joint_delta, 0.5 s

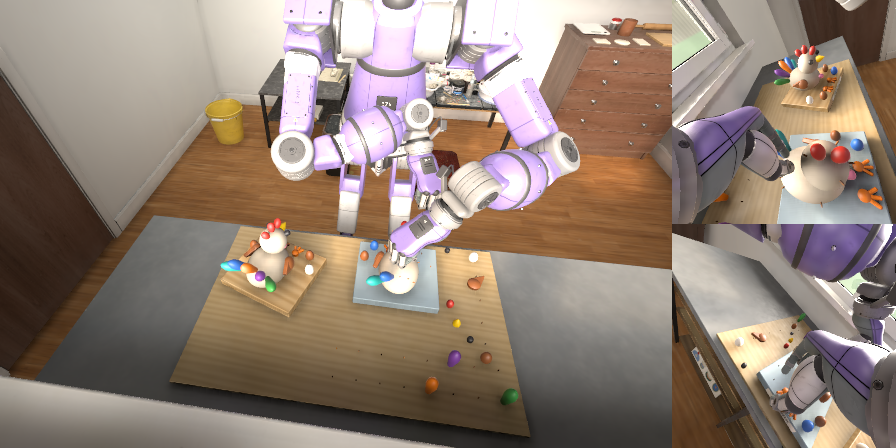R joints 69 6 -95 127 17 -104 82, 257 122 142, 0 -2 -100, 89 45 -1, 22, tips 15 21 125, 15 73 125, 6 43 74, -10 40 66. L joints 55 38 -47 109 65 -72 -8, 425 68 139, -12 0 -99, -49 87 6, 0, tips 15 -36 125, 16 -58 126, 6 -44 74, -10 -40 66. Torso joints 498. Base. Camera 911 -11 728, -69 -10 -72, -14 99 0

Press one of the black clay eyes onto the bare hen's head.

R491439449268498764386500t500500500i500500500m500500500r500500500 L498500500499500502499500t500500500i500500500m500500500r500500500 B500500500
